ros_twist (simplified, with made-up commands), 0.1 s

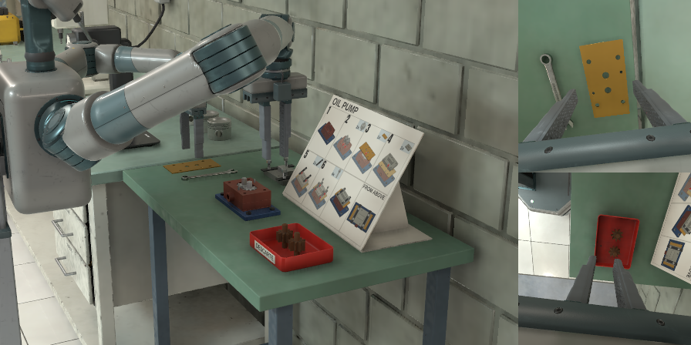R 480 -301 244, 0 0 -100, 100 0 0, 30. L 537 394 56, 0 -1 -100, -3 100 -1, 96. Camera -249 -1834 756, 39 87 -31, 91 -41 0

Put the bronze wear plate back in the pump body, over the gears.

right_twist: {linear: {x: 0.000, y: 0.000, z: 0.000}, angular: {x: 0.00, y: 0.00, z: 0.00}}
right_gripper: {position: 0.030}
left_twist: {linear: {x: -0.001, y: 0.000, z: -0.008}, angular: {x: 0.00, y: 0.00, z: 0.00}}
left_gripper: {position: 0.096}
